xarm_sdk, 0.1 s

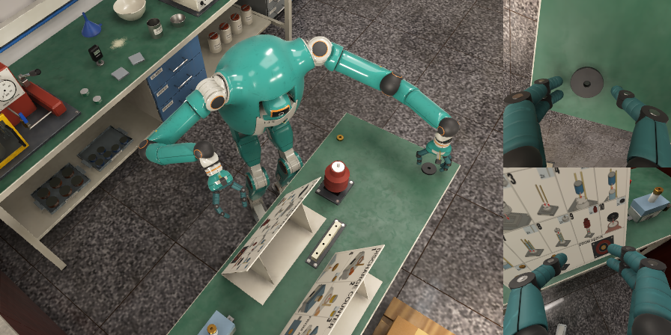R 494 -366 195, 76 7 -65, 10 -100 1, 59, tips 0 -39 145, 12 38 147, -12 37 146. L 615 446 39, -1 0 -100, -72 -70 1, 71, tips 0 45 146, 12 -43 147, -12 -44 147. Base. Camera 1240 -557 1531, -54 20 -82, 45 89 -8
right.set_servo_cartesian([493.8, -366.2, 195.4, 179.3, -49.5, 6.2])
right.set_gripper_position(400)
right.move_thumb(0.0, -38.8, 145.4)
right.move_index(11.5, 37.8, 146.6)
right.move_middle(-11.5, 37.5, 146.2)
left.set_servo_cartesian([614.7, 446.3, 39.1, 179.6, 0.0, -45.9])
left.set_gripper_position(481)
left.move_thumb(0.0, 44.8, 145.6)
left.move_index(11.5, -43.4, 146.5)
left.move_middle(-11.5, -43.9, 146.7)
base.move(0.0, 0.0, 0.0)

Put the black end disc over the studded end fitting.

right.set_gripper_position(404)
right.move_thumb(0.0, -39.2, 145.3)
right.move_index(11.5, 38.1, 146.6)
right.move_middle(-11.5, 38.3, 146.3)
left.set_servo_cartesian([614.7, 446.3, 34.1, 179.6, 0.0, -45.9])
left.set_gripper_position(485)
left.move_middle(-11.5, -44.3, 146.7)
base.move(0.0, -0.2, 0.0)
